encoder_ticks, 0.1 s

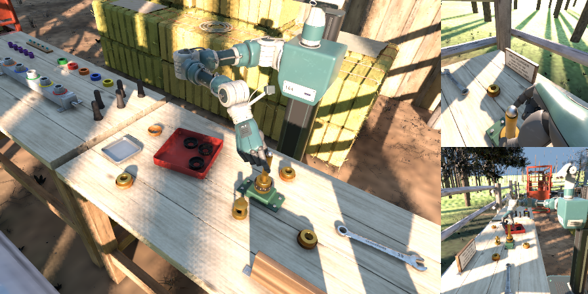R joints 88 35 -81 104 87 -50 51, 522 93 157, -26 47 -84, 87 49 1, 38, tips 15 11 124, 15 83 125, 7 44 74, -10 40 66, -22 39 60. Torso joints 579. Base. Camera 1125 300 731, -65 -40 -65, -56 83 5
3049,2450,1123,3227,3036,1480,2624,38,15,11,124,15,83,125,7,44,74,-10,40,66,-22,39,60,579,0,0,2048

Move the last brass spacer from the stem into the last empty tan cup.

2982,2454,1097,3230,2972,1531,2620,38,15,10,124,15,83,125,7,44,75,-10,40,66,-21,39,60,579,0,0,2048
